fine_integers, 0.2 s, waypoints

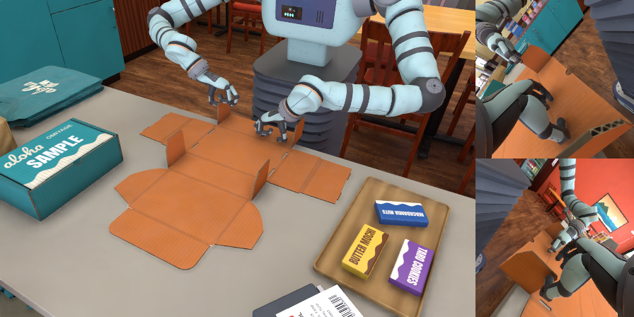R 397 -105 864, 0 22 -98, -1 98 22, 21, tips 13 16 90, 14 62 91, 5 37 61. L 397 45 800, 0 -1 -100, -1 100 -1, 25, tips 13 -14 90, 13 -65 91, 5 -37 62. Base. Camera 1192 371 1373, -70 -38 -60, -48 87 1
39657,-10472,86381,216,-31207,-3409,2074,1308,1573,9002,1376,6161,9076,509,3652,6079,39670,4456,80034,-146,31392,-116,2458,1317,-1384,9035,1332,-6502,9100,548,-3703,6203,0,0,0

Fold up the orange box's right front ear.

39637,-6209,83941,172,-31123,-4331,1464,1355,2028,8950,1424,5822,9027,509,3652,5849,39696,4406,79404,-205,31372,17,3041,1300,-1168,9116,1132,-7391,9401,548,-3704,6214,-3,-35,-2
